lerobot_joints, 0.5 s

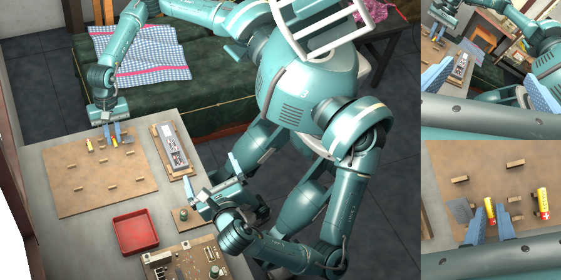R joints 78 65 -91 99 -83 66 -45, 465 -283 16, 8 32 -94, 97 -25 -1, 18. L joints 43 30 -21 101 -57 90 -26, 393 78 247, -35 -92 -20, -88 25 40, 110. Torso joints 292. Base. Camera 886 637 1358, -39 -45 -80, -81 58 7
{"right_j1.pos": 78.4, "right_j2.pos": 65.0, "right_j3.pos": -90.8, "right_j4.pos": 99.3, "right_j5.pos": -83.0, "right_j6.pos": 65.7, "right_j7.pos": -44.7, "right_grip.pos": 16, "left_j1.pos": 42.7, "left_j2.pos": 30.2, "left_j3.pos": -20.7, "left_j4.pos": 101.4, "left_j5.pos": -56.7, "left_j6.pos": 89.5, "left_j7.pos": -26.4, "left_grip.pos": 100, "t1.pos": 292.2, "forward.pos": 0.0, "left.pos": 0.0, "turn_left.pos": 0.0}

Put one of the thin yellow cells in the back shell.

{"right_j1.pos": 78.4, "right_j2.pos": 65.1, "right_j3.pos": -90.8, "right_j4.pos": 99.3, "right_j5.pos": -83.0, "right_j6.pos": 65.6, "right_j7.pos": -44.7, "right_grip.pos": 12, "left_j1.pos": 42.7, "left_j2.pos": 30.2, "left_j3.pos": -20.7, "left_j4.pos": 101.4, "left_j5.pos": -56.7, "left_j6.pos": 89.5, "left_j7.pos": -26.4, "left_grip.pos": 100, "t1.pos": 292.2, "forward.pos": 0.1, "left.pos": 0.0, "turn_left.pos": 0.0}
